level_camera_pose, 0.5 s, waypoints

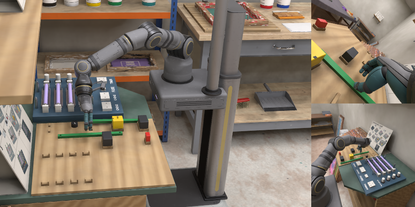R -207 914 1553, 2 99 -15, 17 -15 -97, 27, tips 12 19 104, 18 59 105, 3 59 105. Base. Camera 969, 2 46 89, 100 -5 0
R448729638502599485517485403027t500500500i500500500m500500500 B500500500

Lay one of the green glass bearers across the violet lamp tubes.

R450734639500600499517499401022t501504499i500498500m500499500
